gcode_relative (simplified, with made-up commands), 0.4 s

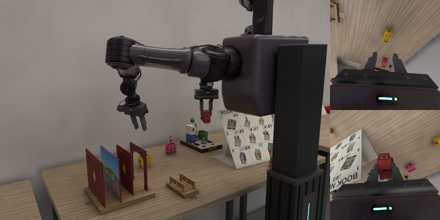R 390 -24 257, 0 0 -100, 44 90 0, 31. L 489 292 214, 11 -29 -95, 94 34 0, 42. Base. Camera -623 850 532, 83 -52 -19, -53 -85 -2

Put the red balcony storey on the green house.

T1 G91 G1 X81.7 Y-64.8 Z1.8 A0.1 B0.0 C9.4 S0.4
